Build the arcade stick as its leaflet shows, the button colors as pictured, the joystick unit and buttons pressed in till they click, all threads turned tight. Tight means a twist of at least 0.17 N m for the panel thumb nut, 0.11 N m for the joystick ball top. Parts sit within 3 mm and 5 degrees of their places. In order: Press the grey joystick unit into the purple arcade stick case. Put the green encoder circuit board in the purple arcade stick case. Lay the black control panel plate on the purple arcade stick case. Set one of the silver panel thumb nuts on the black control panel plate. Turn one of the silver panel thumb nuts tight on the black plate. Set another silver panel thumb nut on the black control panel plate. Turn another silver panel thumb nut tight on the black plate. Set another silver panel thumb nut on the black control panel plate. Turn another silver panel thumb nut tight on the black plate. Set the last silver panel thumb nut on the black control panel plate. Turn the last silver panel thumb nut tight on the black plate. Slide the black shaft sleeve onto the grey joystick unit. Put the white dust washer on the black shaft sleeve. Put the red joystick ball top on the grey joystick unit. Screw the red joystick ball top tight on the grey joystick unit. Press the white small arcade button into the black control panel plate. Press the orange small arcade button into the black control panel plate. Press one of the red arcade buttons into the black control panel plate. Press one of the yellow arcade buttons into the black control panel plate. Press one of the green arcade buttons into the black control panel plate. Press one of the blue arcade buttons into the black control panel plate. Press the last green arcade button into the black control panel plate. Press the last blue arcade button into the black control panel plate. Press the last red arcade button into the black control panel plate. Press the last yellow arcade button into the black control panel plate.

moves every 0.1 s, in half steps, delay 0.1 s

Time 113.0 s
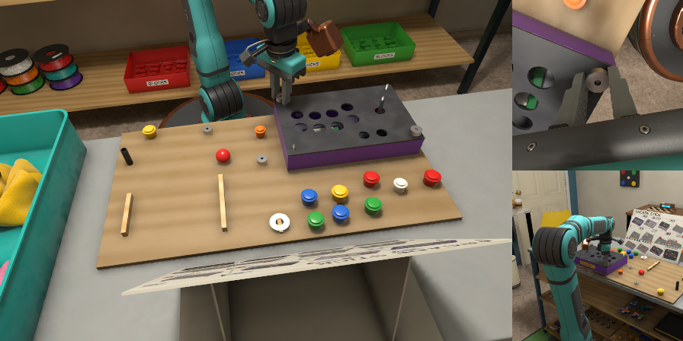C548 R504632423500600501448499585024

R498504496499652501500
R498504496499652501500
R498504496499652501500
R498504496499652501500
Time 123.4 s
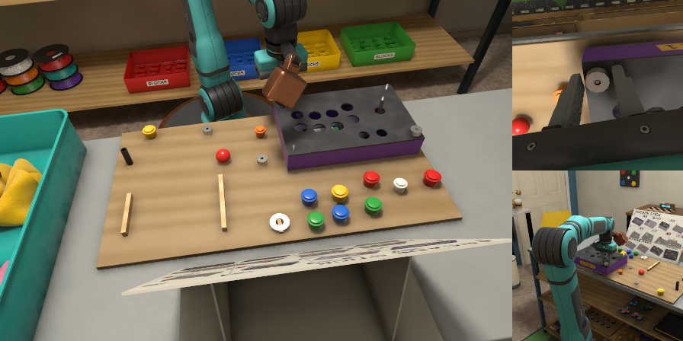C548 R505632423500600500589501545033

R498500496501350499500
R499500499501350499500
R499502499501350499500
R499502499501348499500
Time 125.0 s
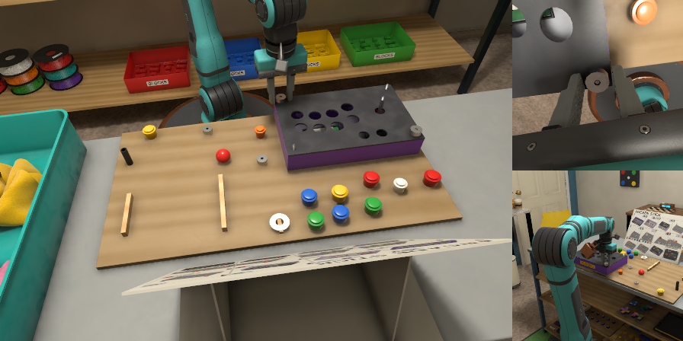C548 R504632423500600500403500476033

hold
hold
hold
R500502497500522500481
R500502497500548500500
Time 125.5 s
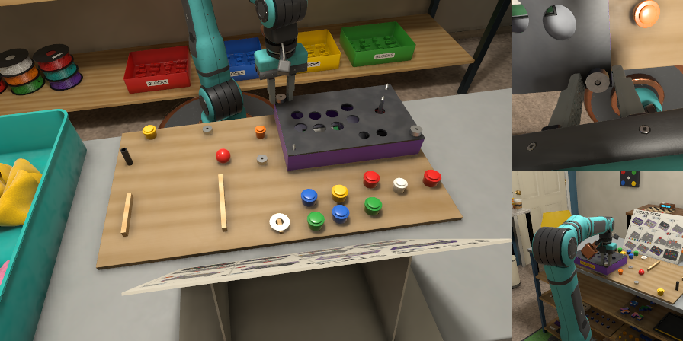C548 R504632423500600500403500475033

R500502497500586500500
R500502497500616500500
R500502497500636500500
R500502497500646500500
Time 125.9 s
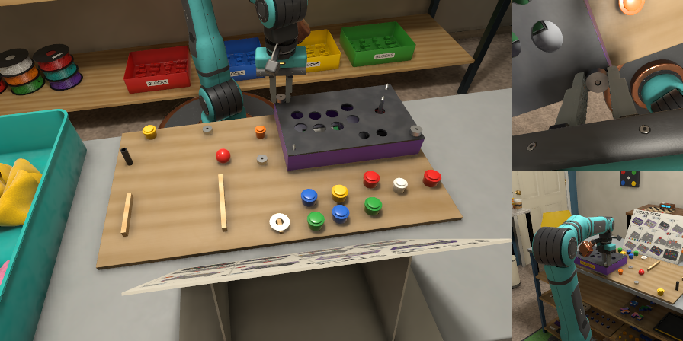C548 R504632423499600500402499521023

R500502497500650500500
R500502497499650499500
R500502497499650499500
R500502497499650499500
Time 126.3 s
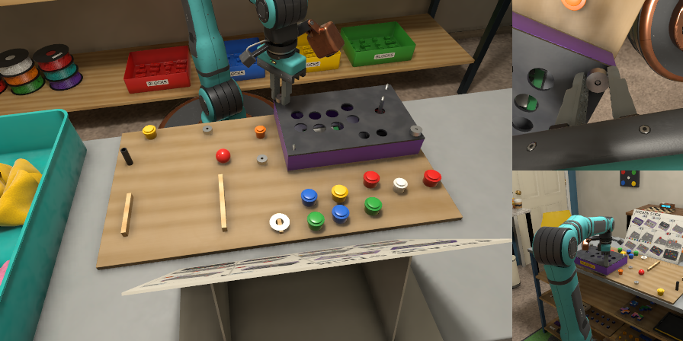C548 R504632423499600500449499586023

R500502497499650499500
R500502497499650499500
R498502496499650501500
R498502496499650501500
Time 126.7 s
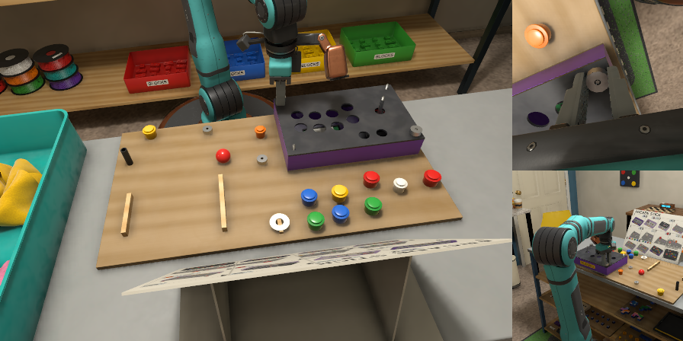C548 R504632423500600501528499596023

R498502496499650501500
R498502496499650501500
R498502496499650501500
R498500496499650501500
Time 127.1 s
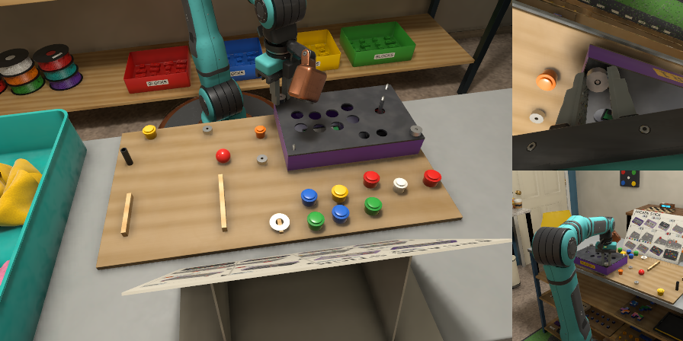C548 R504632423501600500589499545023

R498500496499650501500
R500500497500650503500
R500500497501650501500
R500500497501652501500
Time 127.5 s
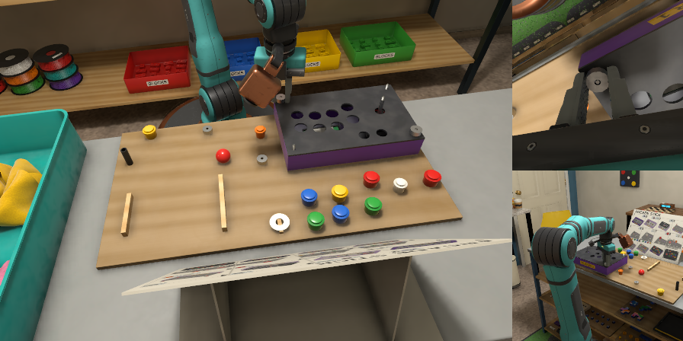C548 R504632423501600500597499475023

R498500496501652501500
R498500496501650501500
R498500496501650501500
R498500496501650501500
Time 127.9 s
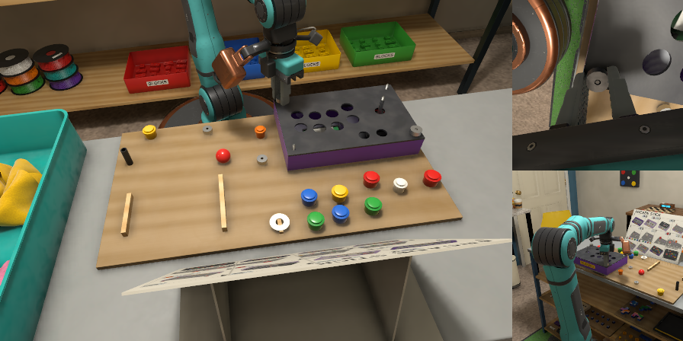C548 R504632423500600499547499412023

R500500497501650501500
R500500497500646500500
R500500497500626500500
R498500496500596500500
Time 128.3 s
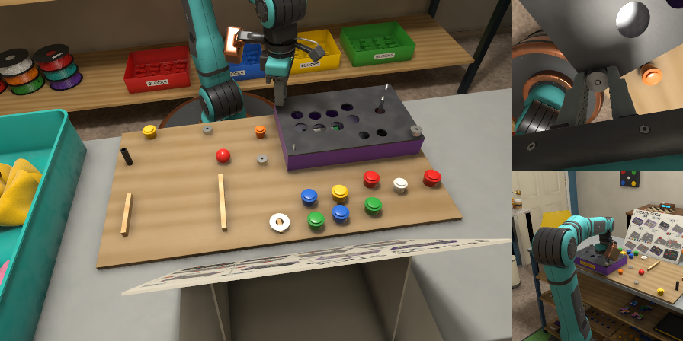C548 R504632423500600500459499409023

R498500496500542500500
R498500496500486500510
R498500496500432500500
R498500496500390500500
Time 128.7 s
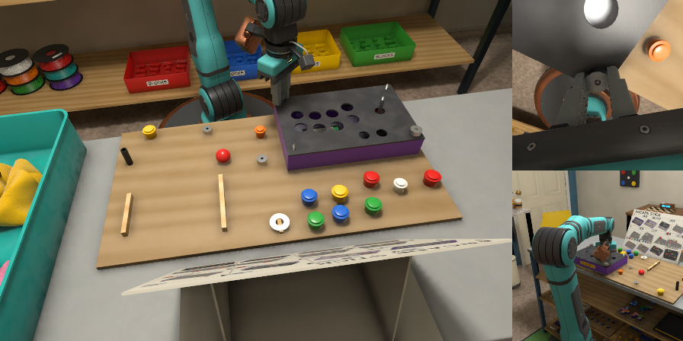C548 R504632423500600500440500420032

R500502497500368500500
R500502497500358500500
R500502497500354500500
R499502499500354500500
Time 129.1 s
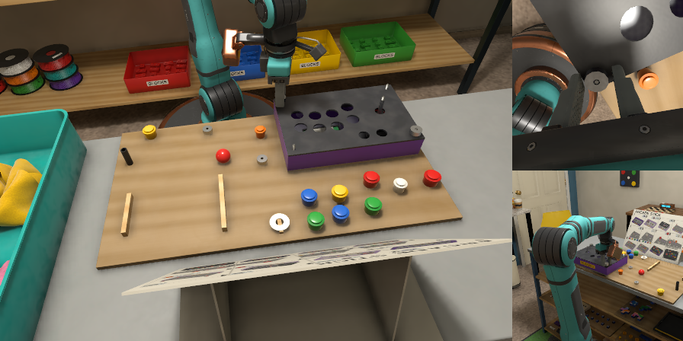C548 R504632423500600500496500400033

R499502499500354500500
R499502499500354500500
R500500497500354500500
R500500497500354500500
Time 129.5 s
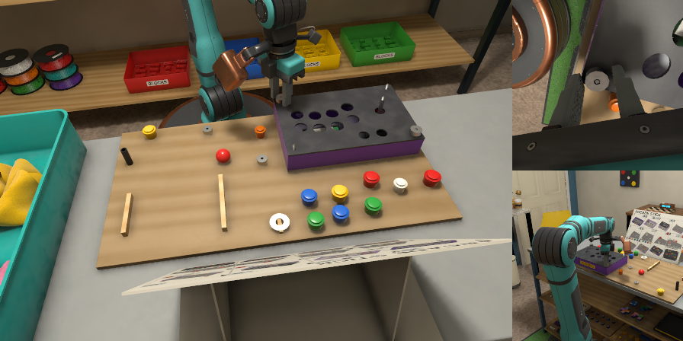C548 R504632423500600500569500428033

R500500497500354500500
R499502499500354500500
R499502499500354497500
R499502499500354497500
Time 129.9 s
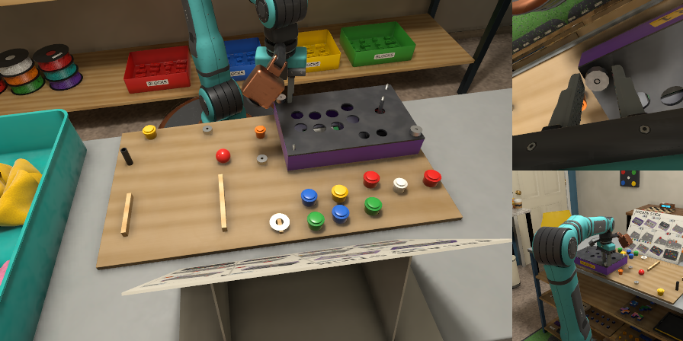C548 R505632423499600500600501499033

R500502497501354499500
R498502496500354500500
R498502496500354500500
R498502496501354499500
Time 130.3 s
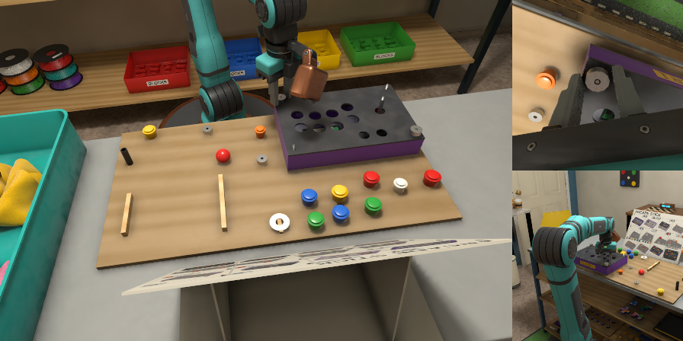C548 R505632423500600500563500578033

R499502499501354499500
R500502497501356499500
R499500499501376499500
R500500497500400500500
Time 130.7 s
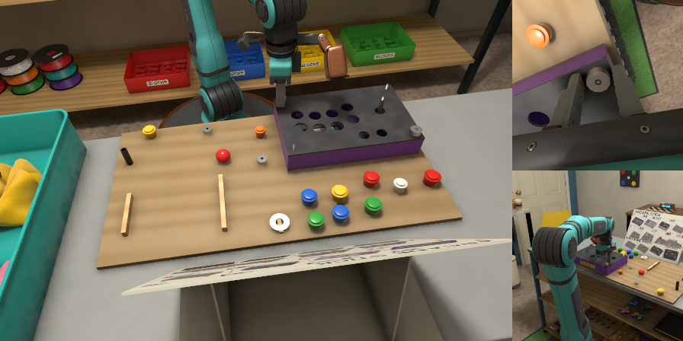C548 R504632423500600500488500599033

R500502497500438500500
R500502497500466500500
hold
hold
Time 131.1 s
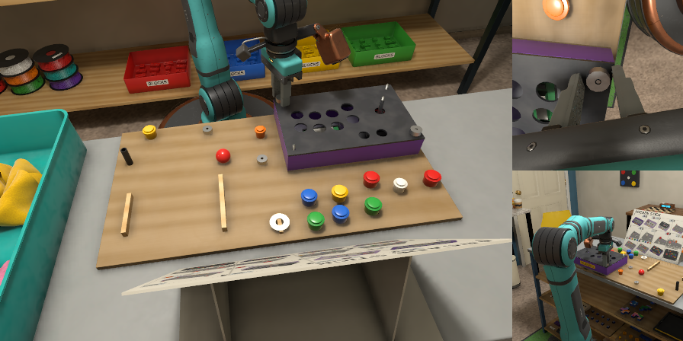C548 R505632423500600499455501589033

hold
hold
R497502497501524501481
R497502497500550500500
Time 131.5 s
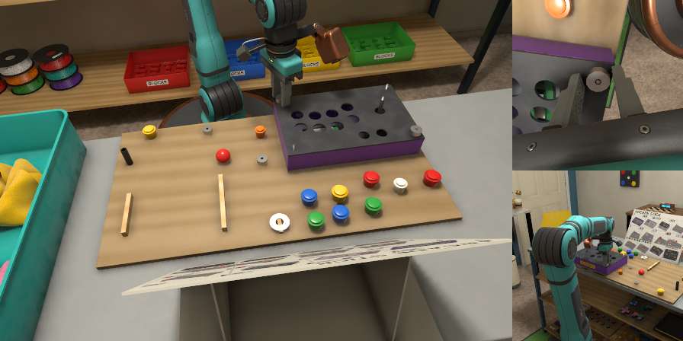C548 R505632423500600500454500589029

R498502496500586500500
R498502496500616500500
R500502497500636500500
R500502497500646500500
